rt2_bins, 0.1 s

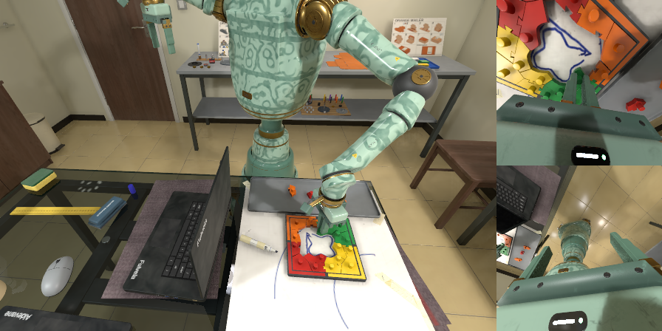R 386 -144 1207, 0 0 -100, 0 -100 0, 110. L 277 503 777, 0 0 -100, -44 -90 0, 11. Base. Camera 734 708 1390, -49 -60 -63, -76 65 -3

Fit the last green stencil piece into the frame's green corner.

0 128 128 128 128 128 128 0 128 128 128 128 128 128 207 128 128 128
